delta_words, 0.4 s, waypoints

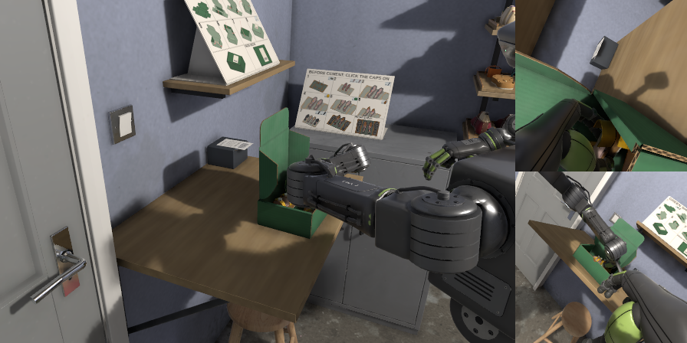R 511 462 994, -34 94 1, -94 -34 7, 72, tips 15 3 124, 24 90 126, 6 90 125, -10 40 66, -22 39 59. L 121 557 1082, -48 87 -9, 64 28 -72, 32, tips 11 -19 124, 24 -66 126, 7 -65 126, -10 -43 56, -22 -42 51. Base. Camera 1515, 1 41 91, 100 -1 0

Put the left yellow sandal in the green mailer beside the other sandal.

R right 2 tipaway 0 close 1t500500500i500501500r500500500l500500500 L down 18 away 2 cw 1 close 15t503486497i499507498m499507498r500500500l501501501 B500500500
